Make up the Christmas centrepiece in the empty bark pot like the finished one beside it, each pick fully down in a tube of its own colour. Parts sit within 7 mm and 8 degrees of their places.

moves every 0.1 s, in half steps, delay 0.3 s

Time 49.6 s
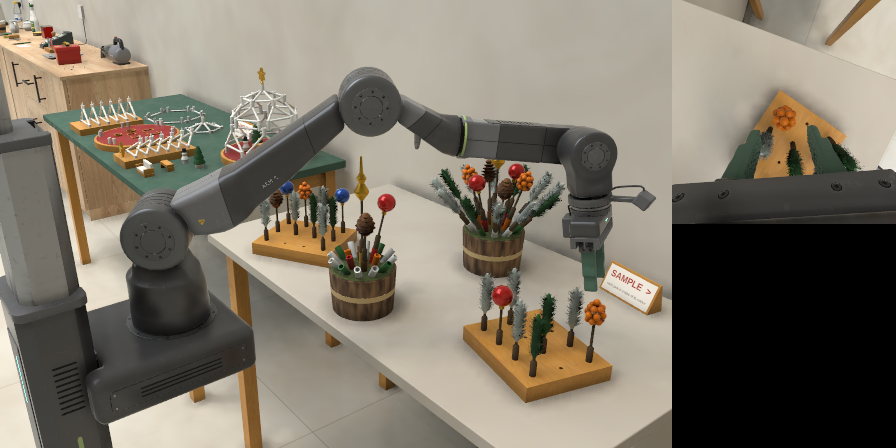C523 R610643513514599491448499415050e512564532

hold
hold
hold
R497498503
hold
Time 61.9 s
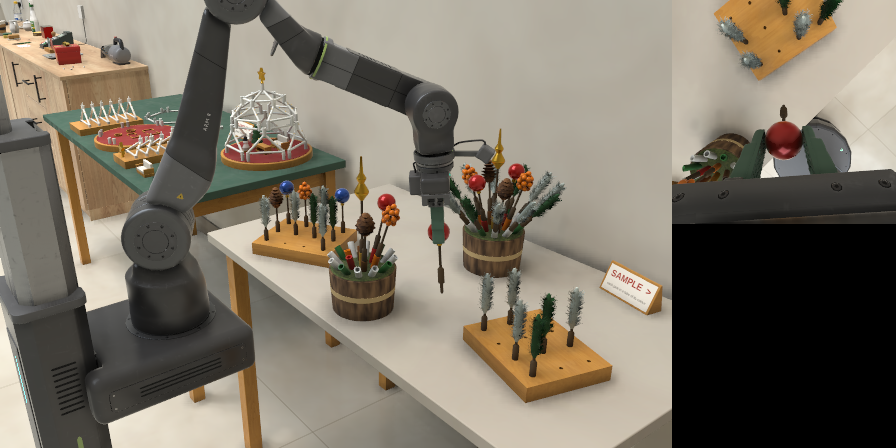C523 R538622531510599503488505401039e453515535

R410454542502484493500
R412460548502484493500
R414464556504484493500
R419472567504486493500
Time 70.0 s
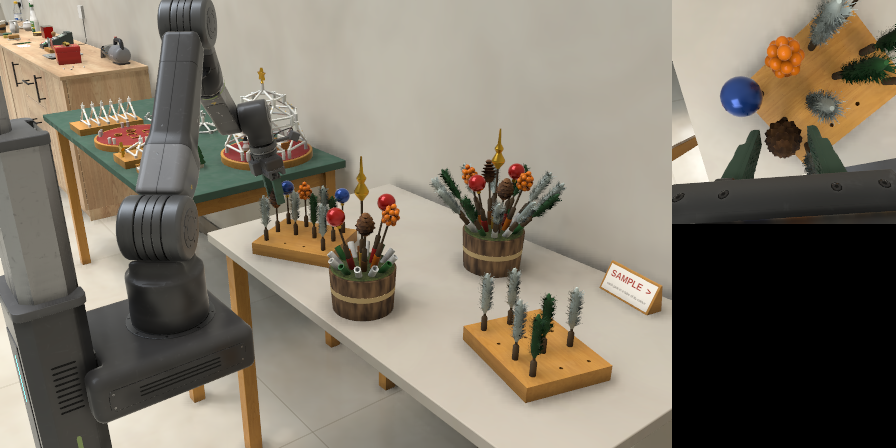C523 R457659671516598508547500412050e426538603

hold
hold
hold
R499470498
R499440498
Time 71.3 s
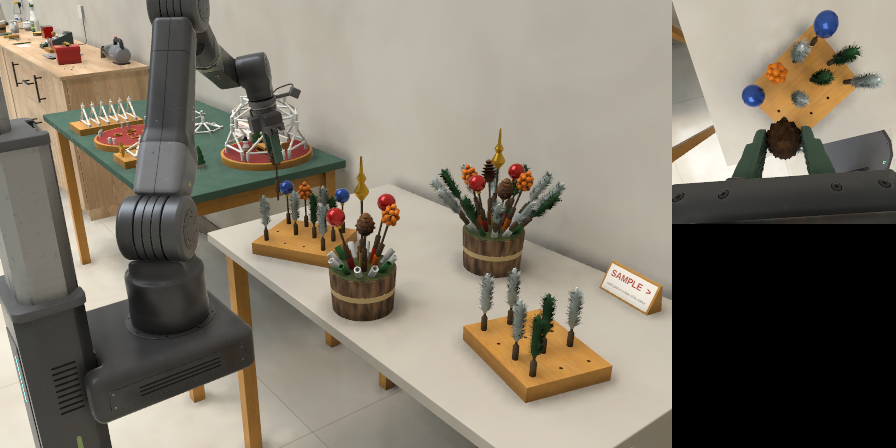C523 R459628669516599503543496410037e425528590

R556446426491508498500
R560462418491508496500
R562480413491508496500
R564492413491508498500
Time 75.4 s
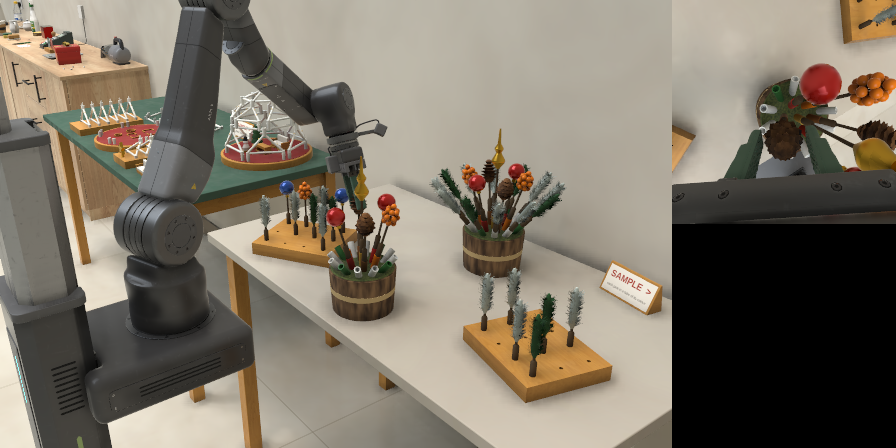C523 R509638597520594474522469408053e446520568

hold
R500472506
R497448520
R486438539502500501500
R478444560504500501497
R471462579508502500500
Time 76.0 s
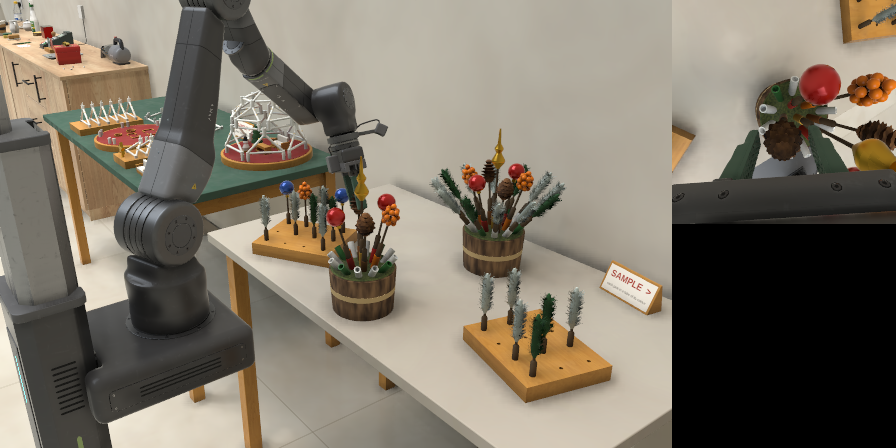C523 R510635597520594474522469407053e445520567

R463482590509500502500
R460498593511500501500
R460506593511500501500
R460512593511500503500
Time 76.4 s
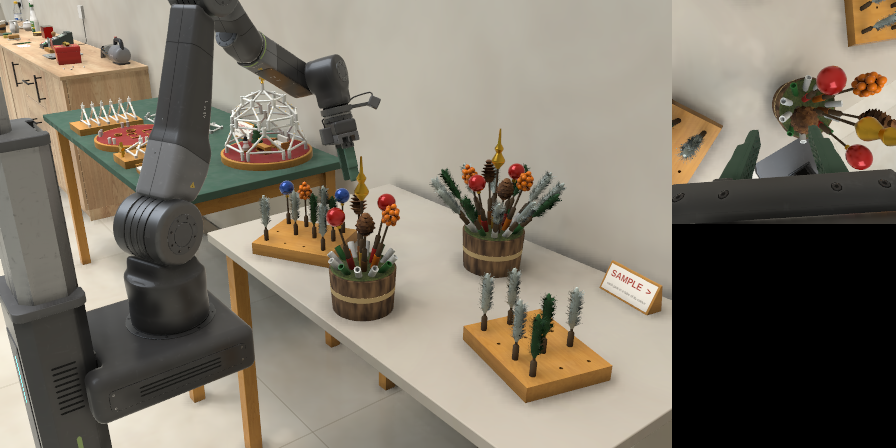C523 R504623613520595478522474406053e440519569

R458514593513500502500
R458518591513500501500
R460520591513500501500
R461524590513500501500
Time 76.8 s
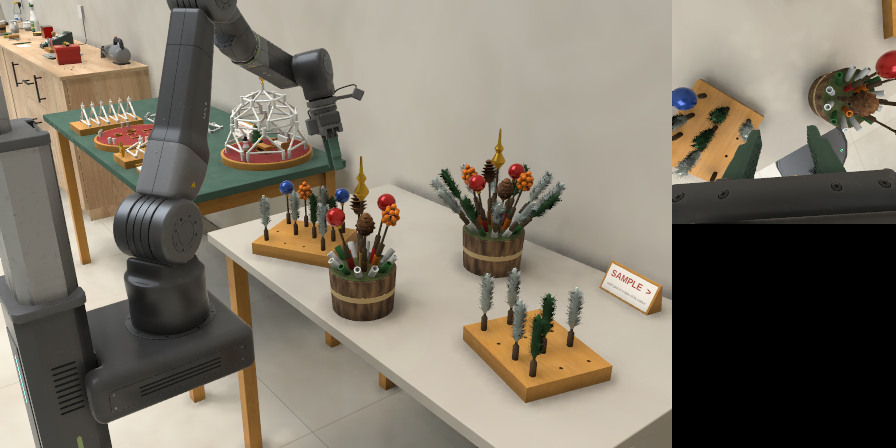C523 R496625632519597484522480405050e439522576

R461526588513500501500
R460530586513500501500
R462536584511500501500
R466542576509498502500
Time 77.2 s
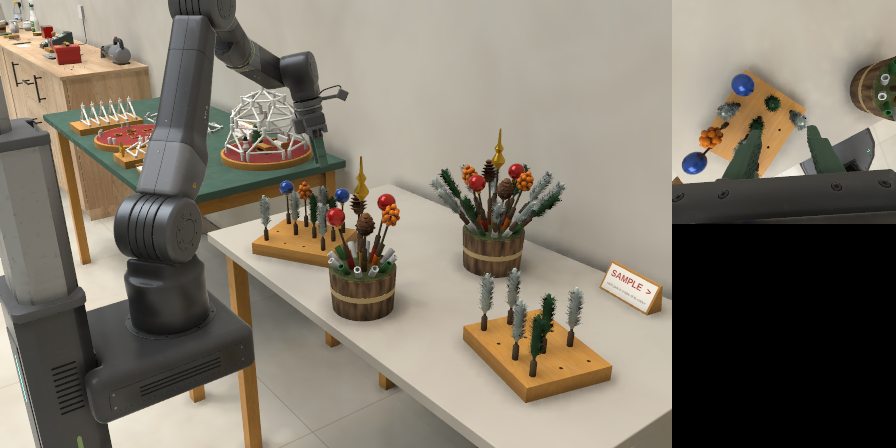C523 R486630655518598494522490403050e436529589

R471546565509498502500
R479542542509500502500
R489534520
R495518506
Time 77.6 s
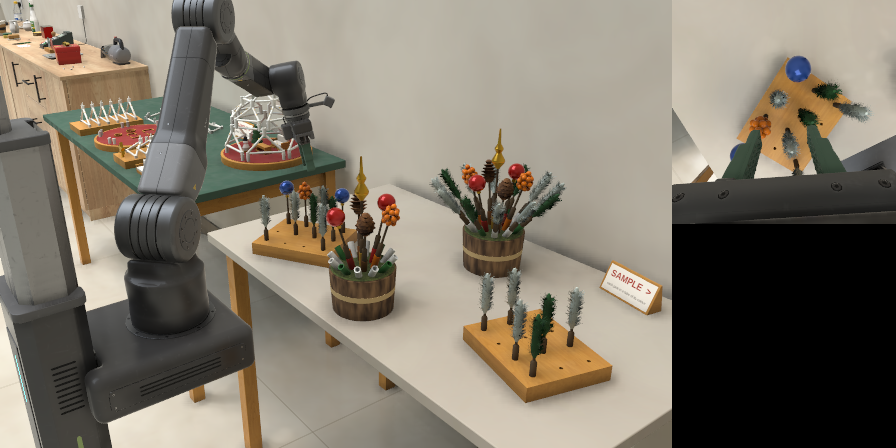C523 R479638672518598500523496403050e435536598

hold
R499498496
hold
hold
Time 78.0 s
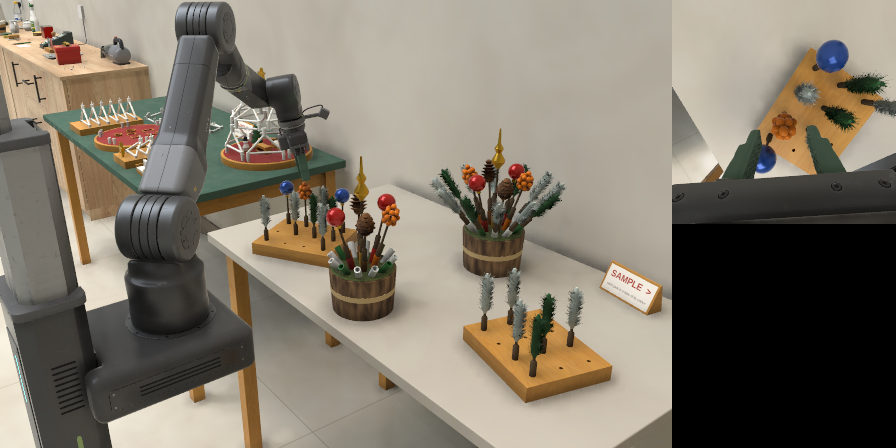C523 R476646678517599503522499403050e434540604

hold
R501498496
hold
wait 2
R499526498
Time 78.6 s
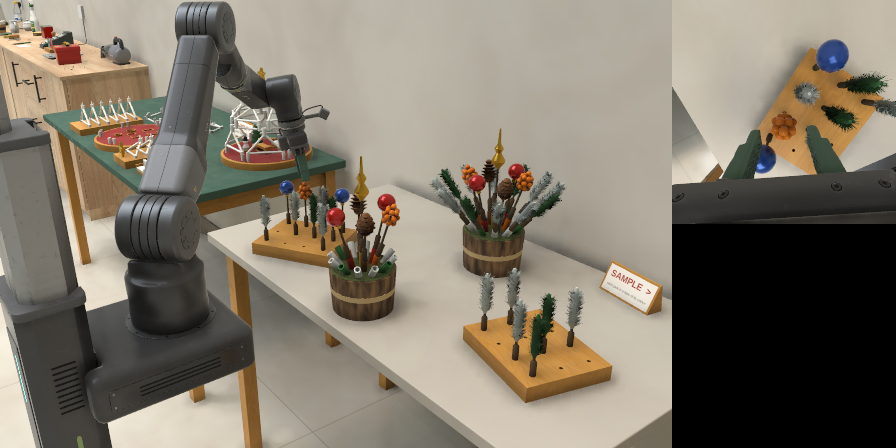C523 R476646678517599504523500403050e434540604

R500554500
R500558500
R501542498502500499485
R501524496
R499510496
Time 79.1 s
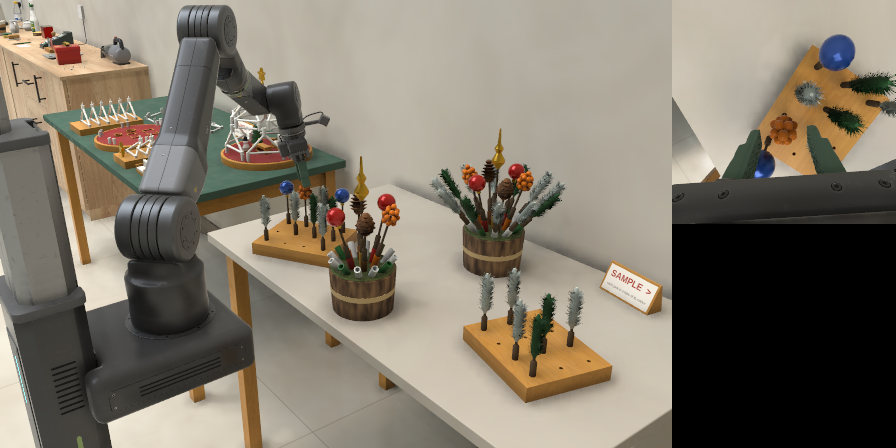C523 R476652678517599503522499403050e435543606

R499504498
R499500498
hold
hold
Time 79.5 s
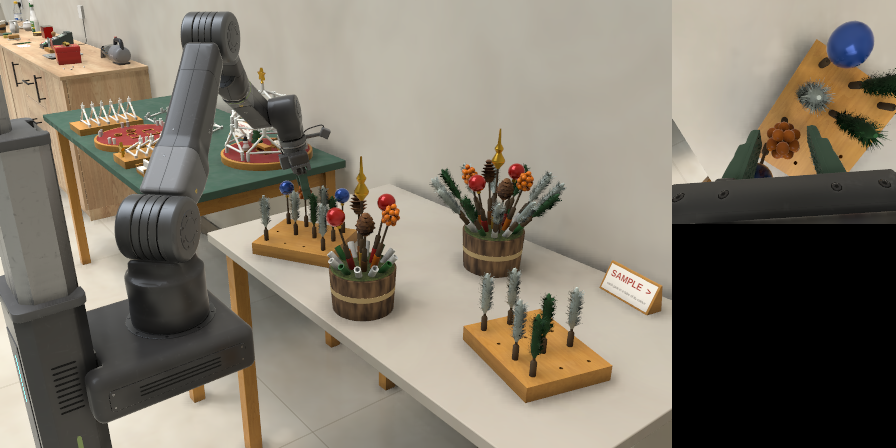C523 R476659678517598504522500403042e435546609

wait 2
R499472498
R499444498
R499418496499498498500
R496404495499496496500
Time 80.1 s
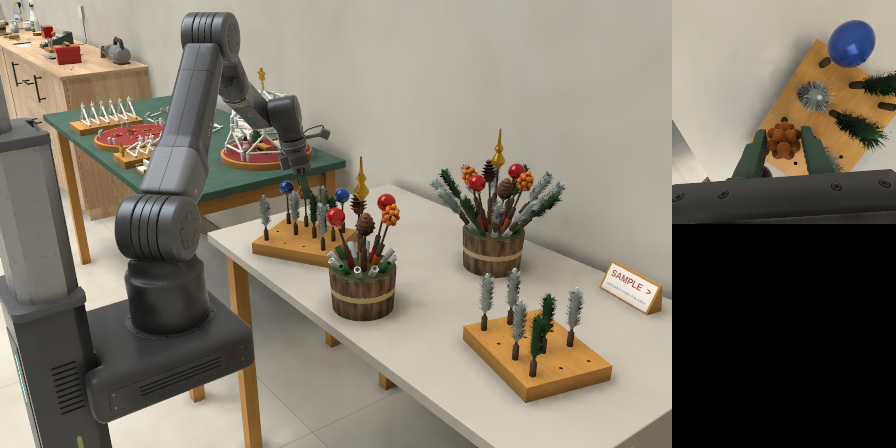C523 R476658678517598504522500403037e435546609

R497398488497496497500
R499400482496496495500
R502402472496496495500
R503406462496494495500
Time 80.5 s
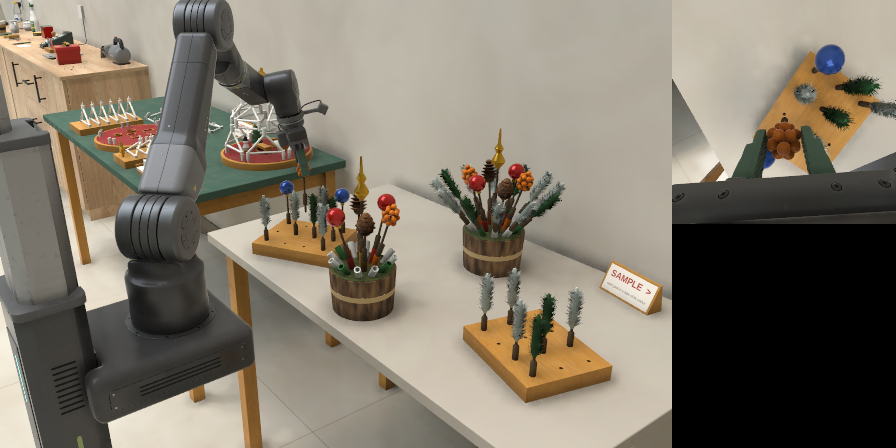C523 R476640678519598504524499403037e433539602

R507414446496494495500
R510424433496494493500
R512440419494494493500
R514454411494494493500
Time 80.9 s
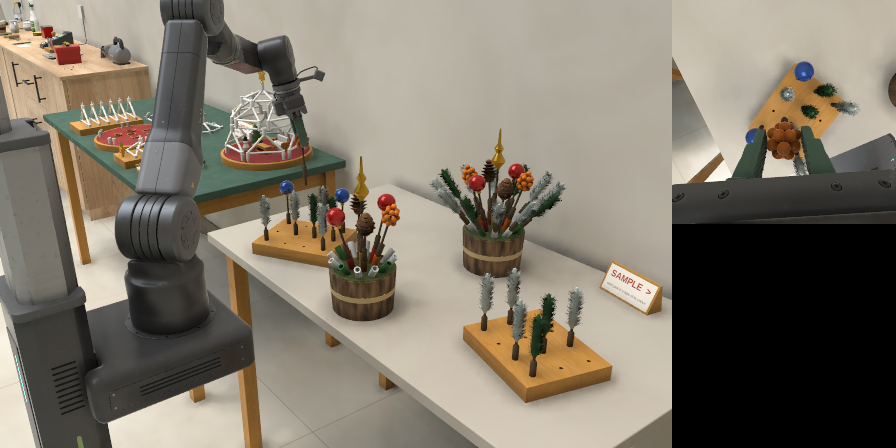C523 R477617669523597502529495404037e430527588

R518468403496492493500
R517480399496492493500
R516492397494494493500
R519502399494494493500
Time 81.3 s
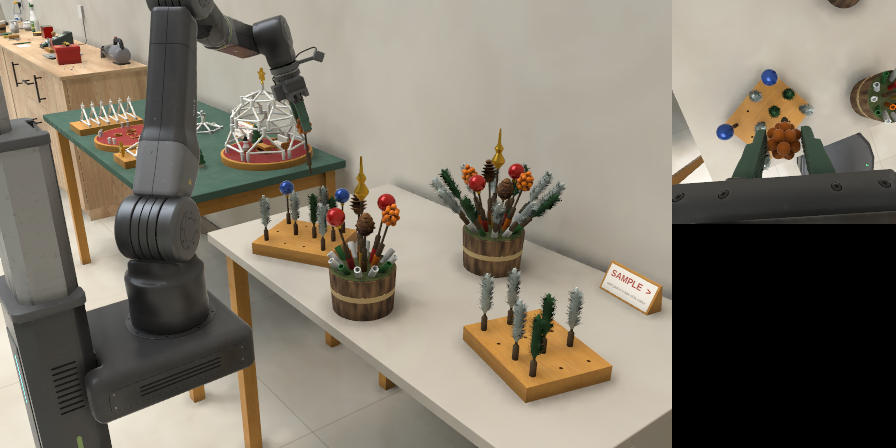C523 R480607653528596500533490406037e429520576

R519510401494494493500
R517514401494492493500
R517520401496494493500
R520526403496494493500
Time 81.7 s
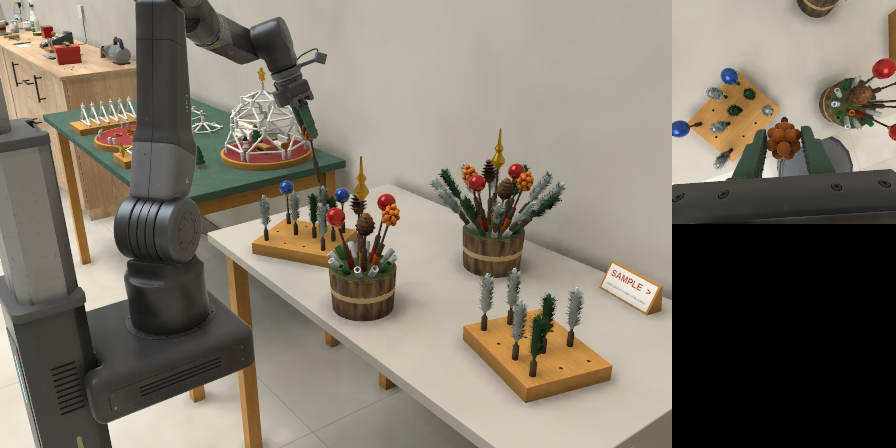C523 R484606631532595498537485408037e426514559

R520530405496494493500
R520536409496496495500
R520542417497496497500
R521546429497496497500
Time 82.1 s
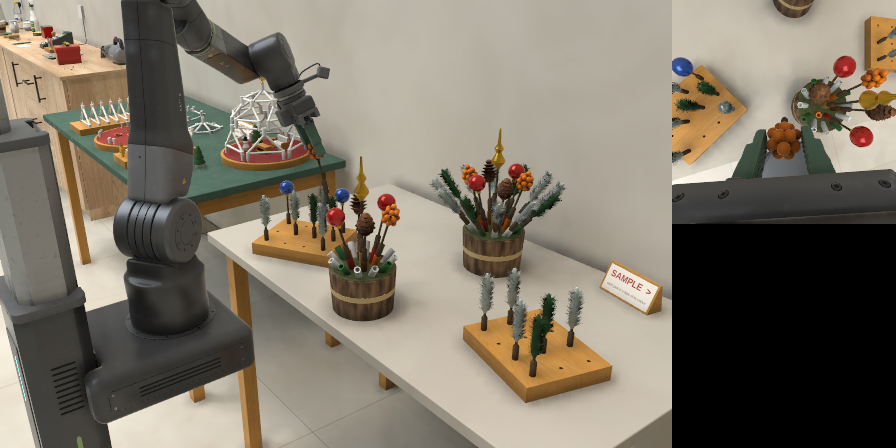C523 R488611609537593497541480411037e424511546

R517542451497498497500
R511534472497498497500
R505518488
R501504498500500500500
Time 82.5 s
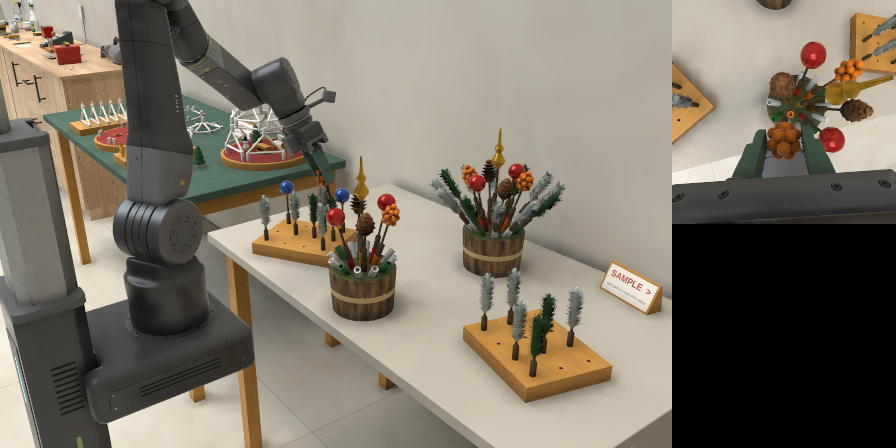C523 R493622591540591496543477413037e424510540

hold
hold
hold
hold
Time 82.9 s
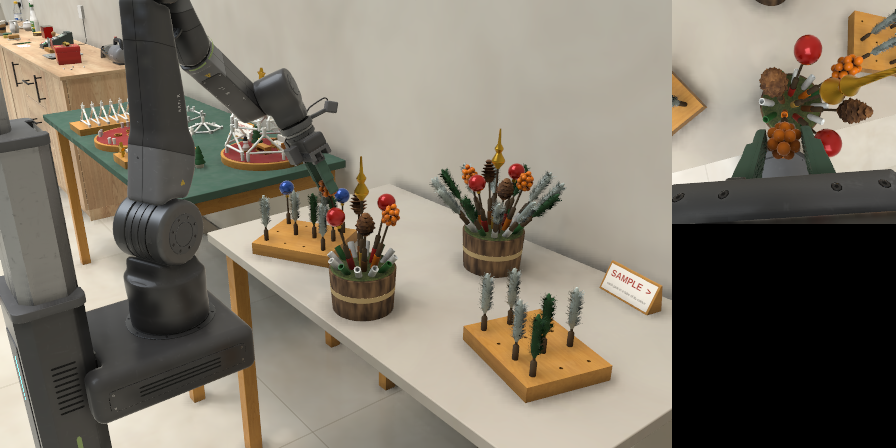C523 R494624590541591496544476413037e424510541

R500500500
R501502502
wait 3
R503516495
R509532493499500498500
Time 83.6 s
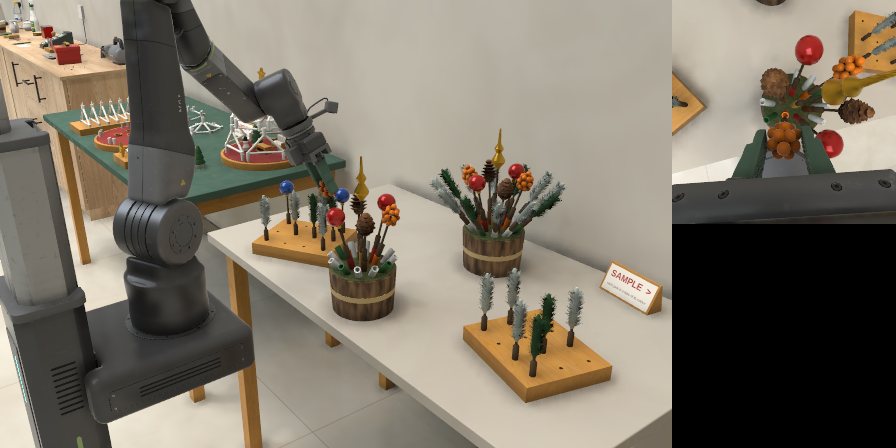C523 R494625591541591496544476413037e425510542

R511534495
R509532493
R509532493
R509534493
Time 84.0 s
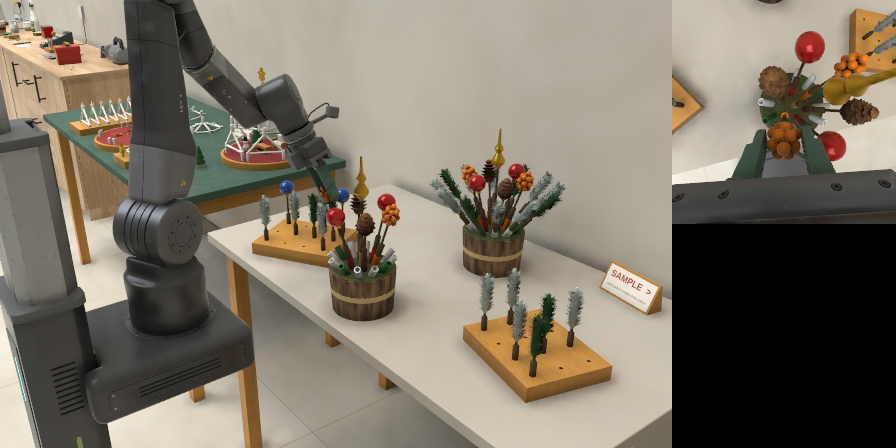C523 R495629590542591495544476413037e428511546

R507524496
R503510497
R501506498
hold
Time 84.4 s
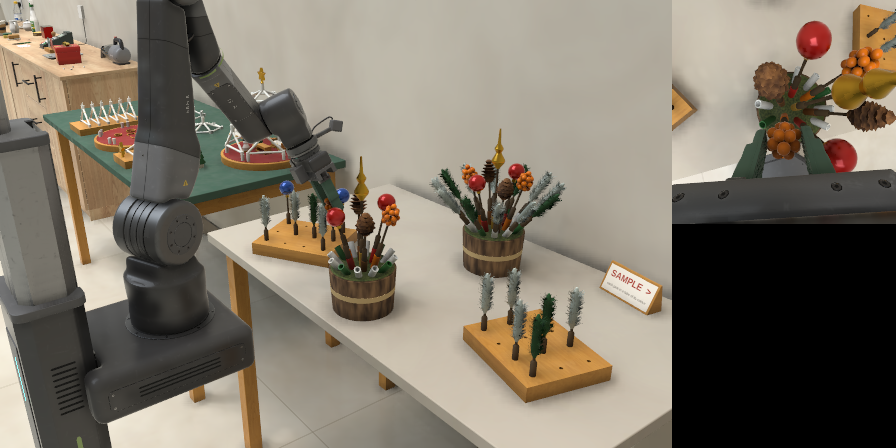C523 R497635589542591496544476413037e431512550

R501506498500500500514
hold
R501504498
hold
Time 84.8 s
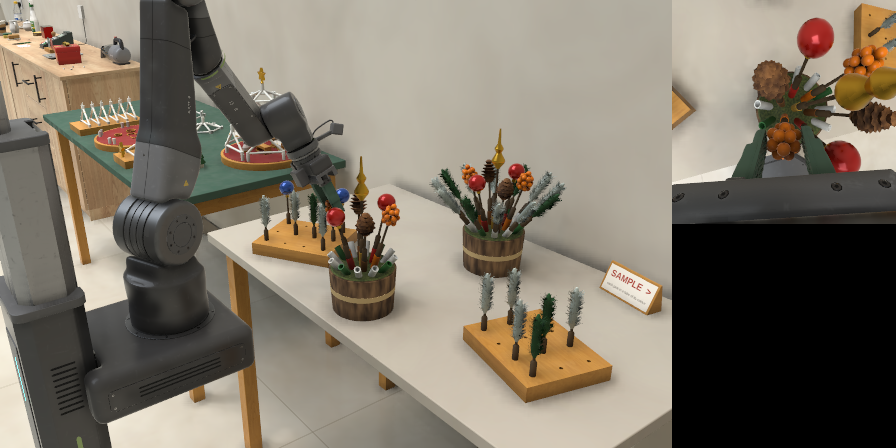C523 R497636589542591496544476414037e431512551

hold
hold
R492472502
R484446511
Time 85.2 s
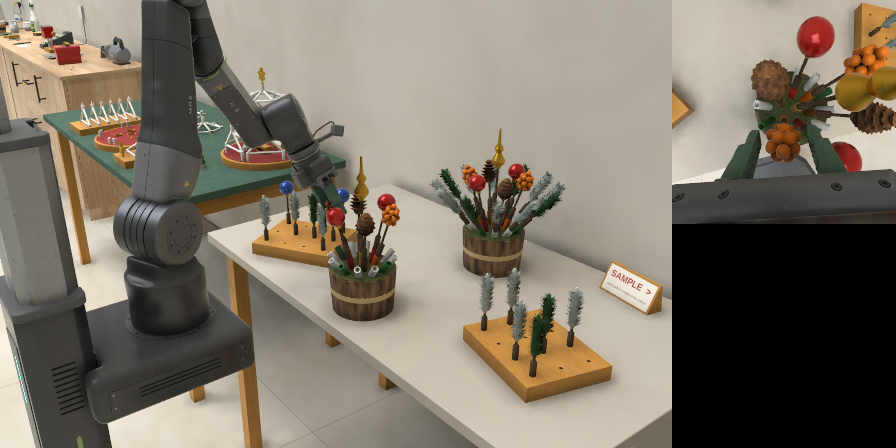C523 R497637589542591496544476413051e432512551

R476436534503500503500
R475442559505500509488
R478470583506500513500
R485500600506500515500
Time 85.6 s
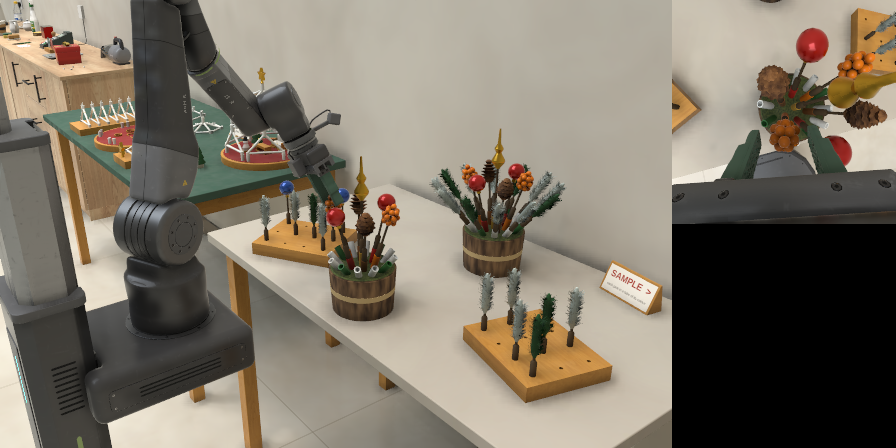C523 R495629591542591496544476413051e428511546

R491522605507500517500
R491534600507500517500
R490542596508500514500
R493548591508500514500
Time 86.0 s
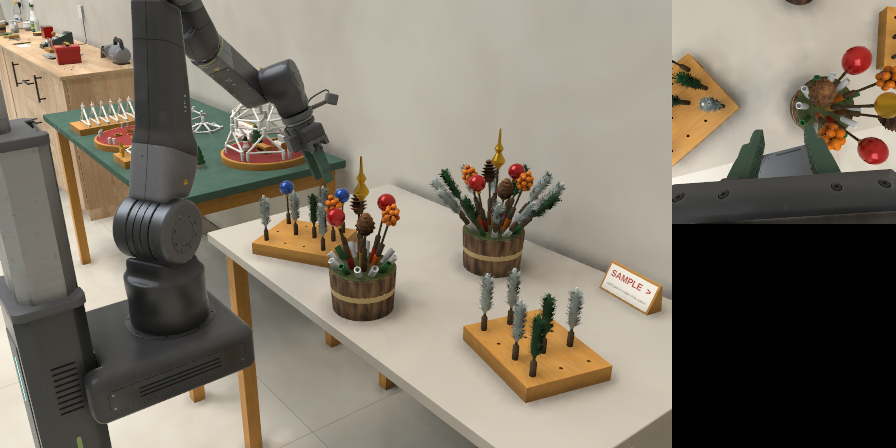C523 R491624610533595500546484412039e427512550

R495558583508500514500
R497564568508500512500
R497556540505500509500
R499540517504500505500
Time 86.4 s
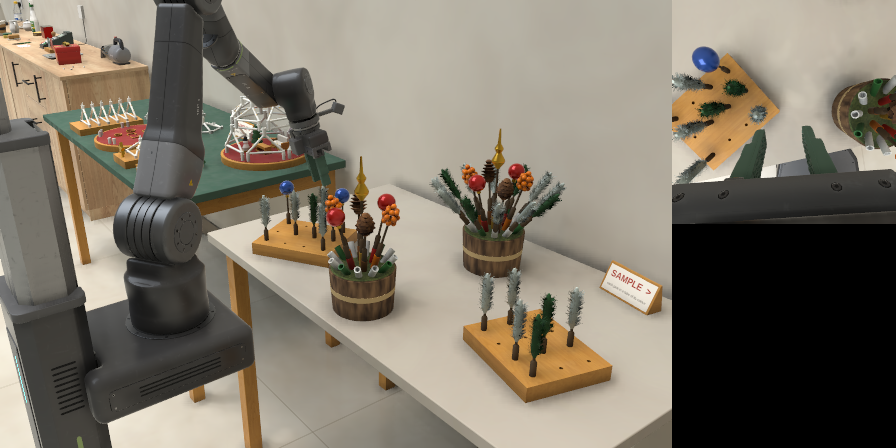C523 R489636634520598505547495412039e436520573

R499520502
hold
hold
R499498498
